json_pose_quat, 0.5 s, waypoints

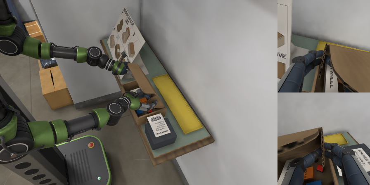R 523 -104 172, 91 -6 -41, -10 -99 -7, 0, tips 0 -7 143, 12 7 146, -12 6 145. L 519 112 185, 86 6 -50, 11 -99 7, 0, tips 0 5 142, 12 -7 145, -12 -10 145. Base. Camera 250 -566 885, 25 58 -77, 93 -37 2
{"right": {"position": [0.523, -0.104, 0.172], "rotation": [0.002, -0.838, 0.059, -0.542], "gripper": 0.000, "thumb": [0.000, -0.007, 0.143], "index": [0.012, 0.007, 0.146], "middle": [-0.012, 0.006, 0.145]}, "left": {"position": [0.519, 0.112, 0.185], "rotation": [0.002, 0.864, 0.068, 0.499], "gripper": 0.000, "thumb": [0.000, 0.005, 0.142], "index": [0.012, -0.007, 0.145], "middle": [-0.012, -0.010, 0.145]}, "base": [0.000, 0.000, 0.000]}

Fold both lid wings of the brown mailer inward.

{"right": {"position": [0.509, -0.102, 0.148], "rotation": [0.009, -0.777, 0.058, -0.626], "thumb": [0.000, 0.016, 0.130], "index": [0.012, -0.018, 0.132], "middle": [-0.012, -0.016, 0.134]}, "left": {"position": [0.502, 0.110, 0.163], "rotation": [0.009, 0.806, 0.062, 0.589], "thumb": [0.000, -0.016, 0.130], "index": [0.012, 0.018, 0.132], "middle": [-0.012, 0.007, 0.137]}, "base": [-0.001, 0.000, 0.000]}
